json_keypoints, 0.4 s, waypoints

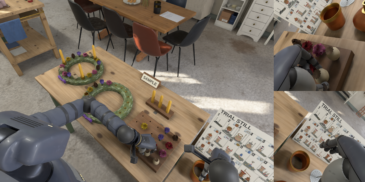R 469 -364 216, 0 0 -100, 100 0 0, 96, tips 15 -12 123, 21 106 124, 4 106 125, -13 107 122, -28 104 102. L 423 -122 36, 0 0 -100, -78 62 0, 15, tips 15 -25 124, 15 -68 126, 6 -44 70, -10 -40 62, -21 -39 56. Base. Camera 104 -287 869, 53 42 -73, 65 -76 4
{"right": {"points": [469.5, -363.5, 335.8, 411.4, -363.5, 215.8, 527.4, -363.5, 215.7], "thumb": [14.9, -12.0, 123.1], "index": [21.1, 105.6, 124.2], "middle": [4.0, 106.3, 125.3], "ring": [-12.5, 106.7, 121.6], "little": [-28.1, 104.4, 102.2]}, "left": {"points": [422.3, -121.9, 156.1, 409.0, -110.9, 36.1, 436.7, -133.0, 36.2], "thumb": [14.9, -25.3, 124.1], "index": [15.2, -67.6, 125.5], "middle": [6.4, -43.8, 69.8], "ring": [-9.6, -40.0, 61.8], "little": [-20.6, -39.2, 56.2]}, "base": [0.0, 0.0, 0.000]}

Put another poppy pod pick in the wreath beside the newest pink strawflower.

{"right": {"points": [469.4, -363.4, 335.8, 411.3, -363.3, 215.9, 527.3, -363.4, 215.8]}, "left": {"points": [427.3, -111.3, 211.4, 419.7, -104.9, 91.3, 436.1, -117.6, 91.4], "thumb": [15.6, -33.1, 122.5], "index": [16.2, -58.8, 123.6], "middle": [6.5, -43.9, 65.4], "ring": [-9.6, -41.0, 57.4], "little": [-20.7, -39.9, 52.7]}, "base": [0.1, 0.0, 0.000]}
